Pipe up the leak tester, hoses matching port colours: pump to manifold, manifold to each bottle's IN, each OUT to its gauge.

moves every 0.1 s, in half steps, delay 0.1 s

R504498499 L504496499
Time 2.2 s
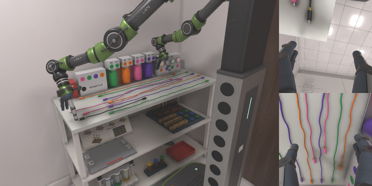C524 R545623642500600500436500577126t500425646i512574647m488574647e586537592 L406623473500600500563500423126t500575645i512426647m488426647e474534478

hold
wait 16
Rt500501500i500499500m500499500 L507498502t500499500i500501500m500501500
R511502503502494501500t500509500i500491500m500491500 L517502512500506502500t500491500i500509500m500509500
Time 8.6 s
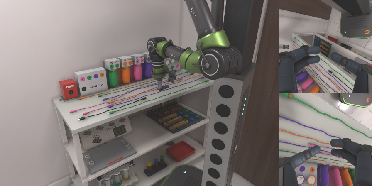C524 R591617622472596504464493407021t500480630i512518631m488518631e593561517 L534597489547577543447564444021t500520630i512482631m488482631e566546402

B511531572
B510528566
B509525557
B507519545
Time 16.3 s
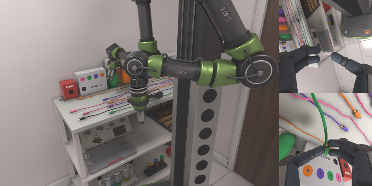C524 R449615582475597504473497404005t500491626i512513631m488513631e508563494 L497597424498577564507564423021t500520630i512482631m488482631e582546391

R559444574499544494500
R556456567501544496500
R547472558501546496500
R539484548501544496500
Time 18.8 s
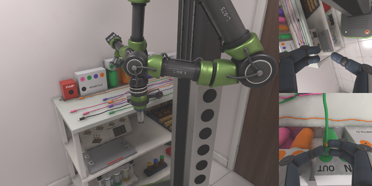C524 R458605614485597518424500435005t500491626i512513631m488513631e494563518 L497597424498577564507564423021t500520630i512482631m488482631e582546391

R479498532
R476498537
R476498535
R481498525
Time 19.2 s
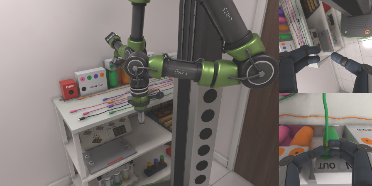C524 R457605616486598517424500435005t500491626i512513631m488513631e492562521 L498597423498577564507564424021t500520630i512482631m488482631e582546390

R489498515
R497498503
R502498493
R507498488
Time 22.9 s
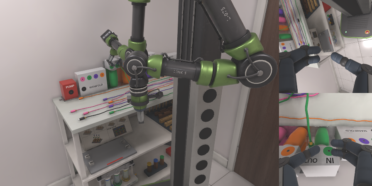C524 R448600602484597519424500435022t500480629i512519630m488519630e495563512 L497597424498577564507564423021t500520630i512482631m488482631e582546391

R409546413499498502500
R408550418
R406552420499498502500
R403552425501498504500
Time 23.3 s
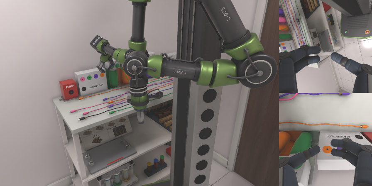C524 R432609587483597519425500434022t500480629i512519630m488519630e493563511 L497597424498577564507564423021t500520630i512482631m488482631e582546391

R400552430501496504500
R397554435
R393552442
R390552447499498502500
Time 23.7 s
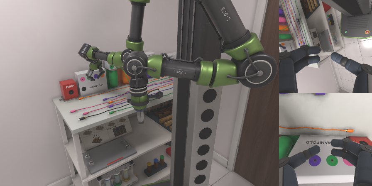C524 R414618575482596519426499433022t500480629i512519630m488519630e485562513 L497597424498577564507564423021t500520630i512482631m488482631e582546391

R386552456499496504500
R386554462
R397556474
R414556484499498502500
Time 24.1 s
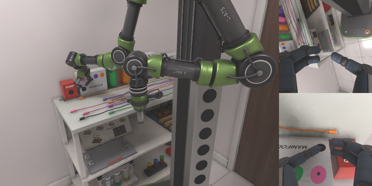C524 R393628567480596519427498432022t500480629i512519630m488519630e469558516 L497597424498577564507564423021t500520630i512482631m488482631e582546391

R443550493499498502500
R470540497
R492524500
R500510500
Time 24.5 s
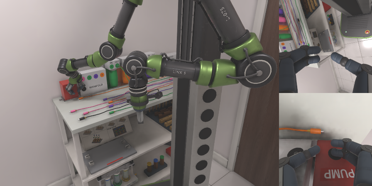C524 R383637566479596518428497431022t500480629i512519630m488519630e459553519 L497597424499577564507564423021t500520630i512482631m488482631e582546391

hold
hold
hold
hold
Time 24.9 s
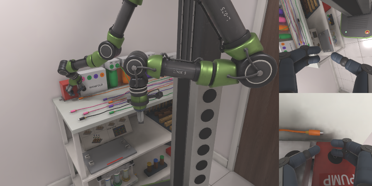C524 R383638566479596518428497431022t500480629i512519630m488519630e459553519 L497597424499577564507564423021t500520630i512482631m488482631e582546391

hold
hold
R504496501
hold
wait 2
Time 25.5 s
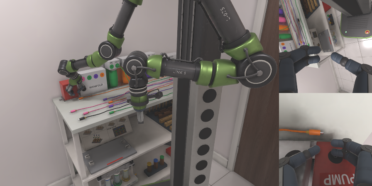C524 R383638566479596518428497431022t500480629i512519630m488519630e459553519 L497597424499577564507564423021t500520630i512482631m488482631e582546391

R502516501
R501534506500502502500
R502546508
R501544506
R504536501500498500500
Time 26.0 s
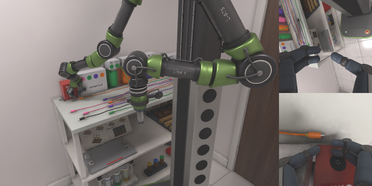C524 R383644567479596518427497432022t500480629i512519630m488519630e455551520 L497597424499577564507564423021t500520630i512482631m488482631e582546391

R503526497500492500500
R508514492500482500500
R511504487500472500500
R517498484500462500500
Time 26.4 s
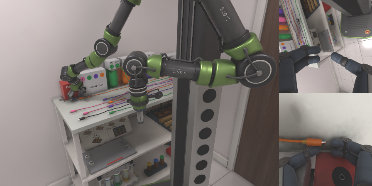C524 R384648567478596517432497427022t500480629i512519630m488519630e456552520 L497597424499577564507564423021t500520630i512482631m488482631e582546391

R520498481500456500500
R520498481500454500500
R520498481500452500500
R518498481500452502500
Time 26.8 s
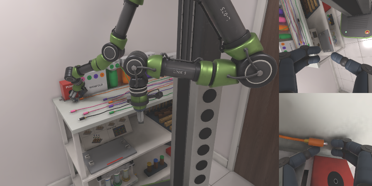C524 R386648563475596510453497412022t500480629i512519630m488519630e467557516 L497597424499577564507564423021t500520630i512482631m488482631e582546391

R518498483500452502500
R518498483500452502500
R519498487500452500500
R520498489500452500500
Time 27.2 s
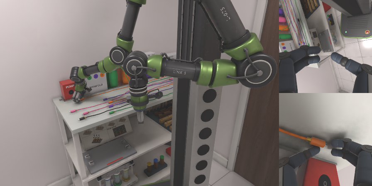C524 R389648560472596502481497402022t500480629i512519630m488519630e477561514 L497597424499577564507564423021t500520630i512482631m488482631e582546391

R520498491500454500500
R521500493500454502500
R519500493500454502500
R519498495500452502500
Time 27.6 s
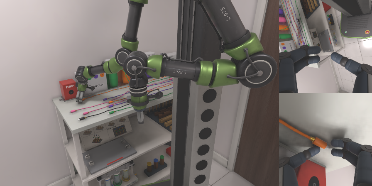C524 R393648558473596494510497401022t500480629i512519630m488519630e484562512 L497597424499577564507564423021t500520630i512482631m488482631e582546391

R520498497500452500500
R520498499500452500500
R521500501500452500500
R519502503500452500500
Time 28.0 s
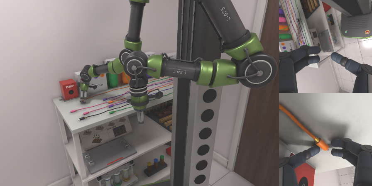C524 R396648558476596487538497408022t500480629i512519630m488519630e488563512 L497597424499577564507564423021t500520630i512482631m488482631e582546391

R516502506500452500500
R514502507500456500500
R512502507500460500500
R510502506500470500500i500499500
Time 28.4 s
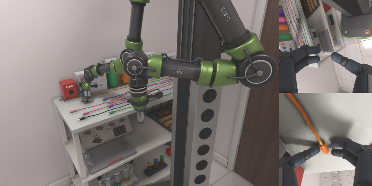C524 R399648558481596480562496422022t500480629i512519630m488519630e489563513 L497597424498577564507564423021t500520630i512482631m488482631e582546391

R507502504500478500500
hold
hold
Ri500500501
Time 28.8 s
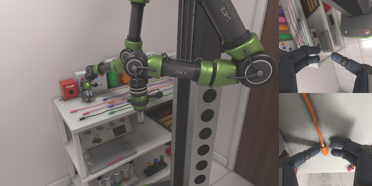C524 R400649559483596478572497430021t500480629i512518630m488519630e488563514 L497597424498577564507564423021t500520630i512482631m488482631e582546391

hold
R502500500500500500500
Rt500504500i500496500m500496500
Rt500505500i500495500m500495500
Rt500505500
R502500500t500505500i500495500m500495500
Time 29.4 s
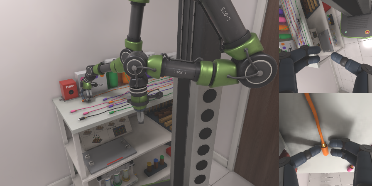C524 R400649559483596478572497430014t500484629i512515630m488515630e488563514 L497597424499577564507564423021t500520630i512482631m488482631e582546391

Rt500505500i500496500m500495500
Rt500499500i500496500m500499500
Rt500499500i500496501m500501500
Rt500506496i500497498m500495497
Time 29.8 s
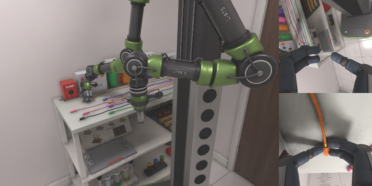C524 R400648559483596478572497430009t500486630i512511630m488513631e488563514 L497597424498577564507564423021t500520630i512482631m488482631e582546391

Rt500514492i500493496m500490495
Rt500518488i500490493m500487493
Rt500513491i500491494m500489494
Rt500512493
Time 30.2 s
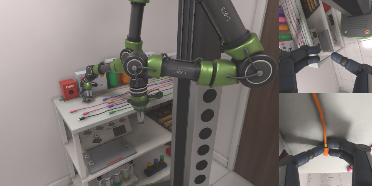C524 R400649559483596478572497430005t500490627i512511630m488513631e488563514 L497597424499577564507564423021t500520630i512482631m488482631e582546391

Ri500490494m500488493
Rt500511494i500489494m500487493
hold
hold
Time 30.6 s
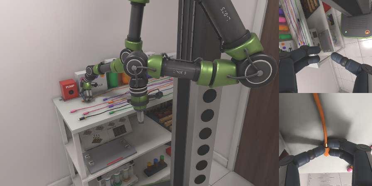C524 R400648559483596478572497430004t500491626i512511630m488513631e488563514 L497597424498577564507564423021t500520630i512482631m488482631e582546391

hold
hold
R502498500
R506484499500502500500
R510466498500508500500
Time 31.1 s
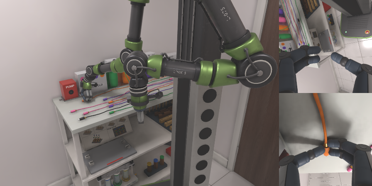C524 R400648559483596478572496430004t500491626i512511631m488513632e489563513 L497597424499577564507564423021t500520630i512482631m488482631e582546391

R517448496500518500500
R528440495500528500500
R537442493500538500500
R542448494500542498500
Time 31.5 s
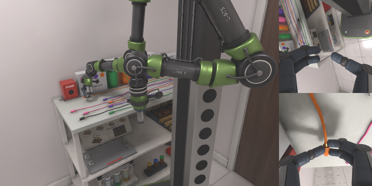C524 R404639558480596481560496420004t500491626i512511631m488513632e496564508 L497597424499577564507564423021t500520630i512482631m488482631e582546391

R542454494500544498500t500512492i500487492m500486491
R542458496500544498500
R541460498500544500500
R542462502500544500500
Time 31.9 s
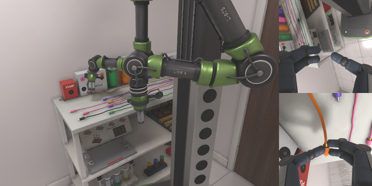C524 R412631558476596486537496407004t500491626i512511631m488513632e503564503 L497597424499577564507564423021t500520630i512482631m488482631e582546391

R542464504501544498500
R543464506501546498500
R541462508501546498500
R542462512501544498500
